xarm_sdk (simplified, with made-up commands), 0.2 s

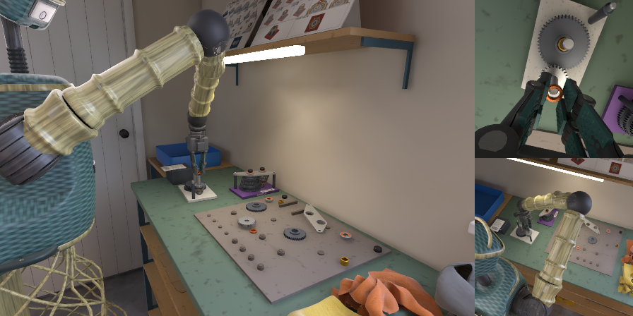R 600 162 128, -1 1 -100, 100 -3 -1, 20. Base. Camera 236 -998 499, 42 87 -26, 90 -43 0
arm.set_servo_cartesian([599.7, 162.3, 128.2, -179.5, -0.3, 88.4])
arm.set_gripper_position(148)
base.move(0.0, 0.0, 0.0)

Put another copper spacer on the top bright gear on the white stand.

arm.set_servo_cartesian([599.9, 162.1, 123.2, -179.5, -0.3, 88.4])
arm.set_gripper_position(3)
